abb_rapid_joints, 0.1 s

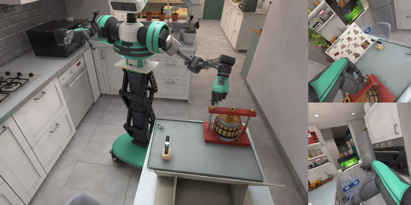R joints 84 39 -65 131 -157 82 -52, 468 16 516, 59 68 -43, 81 -49 32, 96, tips 15 -12 123, 21 106 124, 4 106 125, -13 107 122, -28 104 102. L joints -30 44 72 100 71 -90 -30, 233 642 243, -1 0 -100, -100 -9 1, 6, tips 15 -32 124, 16 -61 126, 7 -45 63, -10 -43 56, -22 -42 51. Torso joints 455. Base. Camera 1086 733 826, -71 -37 -59, -46 89 0
T_ROB_R: MoveAbsJ [84.4,38.9,-65.3,130.7,-156.8,81.6,-52.2], vmax, fine, tool0;
T_ROB_R: g_MoveTo 96.0;
T_ROB_R: Set_thumb [15.0,-12.1,123.1];
T_ROB_R: Set_index [21.1,105.7,124.2];
T_ROB_R: Set_middle [4.0,106.3,125.3];
T_ROB_R: Set_ring [-12.5,106.7,121.6];
T_ROB_R: Set_little [-28.1,104.4,102.2];
T_ROB_L: MoveAbsJ [-30.1,43.6,71.9,100.2,70.9,-89.9,-29.6], vmax, fine, tool0;
T_ROB_L: g_MoveTo 5.9;
T_ROB_L: Set_thumb [15.0,-32.1,124.3];
T_ROB_L: Set_index [15.7,-60.9,125.5];
T_ROB_L: Set_middle [6.5,-45.2,62.8];
T_ROB_L: Set_ring [-10.5,-42.7,55.9];
T_ROB_L: Set_little [-22.0,-42.0,50.8];
Set_torso [454.7];
Set_base [0.0,0.0,0.0];

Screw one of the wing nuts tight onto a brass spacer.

T_ROB_R: Set_thumb [14.9,-12.0,123.1];
T_ROB_L: MoveAbsJ [-30.0,43.2,71.7,100.3,70.7,-89.3,-30.0], vmax, fine, tool0;
T_ROB_L: g_MoveTo 0.0;
T_ROB_L: Set_thumb [17.1,-49.2,118.4];
T_ROB_L: Set_index [18.2,-43.2,118.8];
T_ROB_L: Set_ring [-10.7,-43.0,55.6];
T_ROB_L: Set_little [-21.6,-42.0,50.7];
